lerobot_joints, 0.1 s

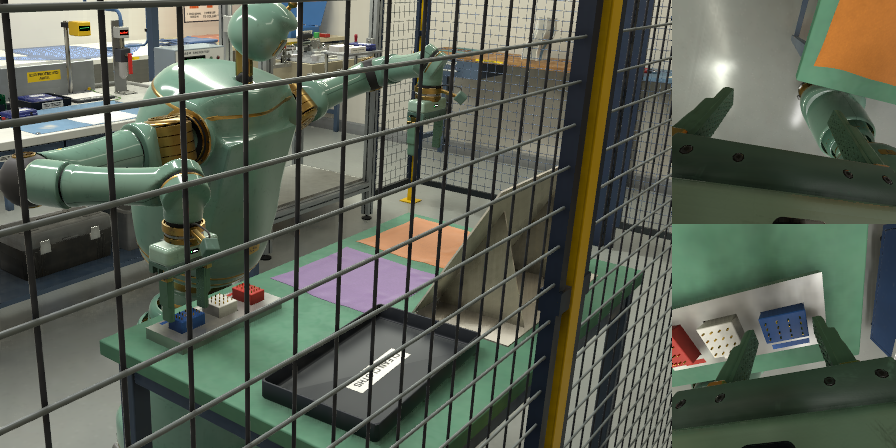R joints 116 104 -97 121 128 -115 66, 358 -494 53, -1 0 -100, -18 -98 0, 64. L joints 153 77 -118 118 152 -127 76, 427 381 170, -1 0 -100, -16 -99 0, 110. Torso joints 177. Base. Camera 1130 -1452 615, -43 84 -32, 88 47 3
{"right_j1.pos": 116.4, "right_j2.pos": 104.0, "right_j3.pos": -96.5, "right_j4.pos": 121.0, "right_j5.pos": 128.1, "right_j6.pos": -115.4, "right_j7.pos": 65.6, "right_grip.pos": 58, "left_j1.pos": 153.3, "left_j2.pos": 77.4, "left_j3.pos": -117.7, "left_j4.pos": 118.2, "left_j5.pos": 152.4, "left_j6.pos": -127.2, "left_j7.pos": 76.4, "left_grip.pos": 100, "t1.pos": 177.5, "forward.pos": 0.0, "left.pos": 0.0, "turn_left.pos": 0.0}

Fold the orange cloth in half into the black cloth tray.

{"right_j1.pos": 116.2, "right_j2.pos": 101.2, "right_j3.pos": -92.2, "right_j4.pos": 122.8, "right_j5.pos": 133.8, "right_j6.pos": -120.5, "right_j7.pos": 69.7, "right_grip.pos": 58, "left_j1.pos": 147.4, "left_j2.pos": 75.5, "left_j3.pos": -113.6, "left_j4.pos": 117.5, "left_j5.pos": 149.3, "left_j6.pos": -124.2, "left_j7.pos": 67.7, "left_grip.pos": 100, "t1.pos": 178.7, "forward.pos": 0.0, "left.pos": 0.1, "turn_left.pos": 0.0}
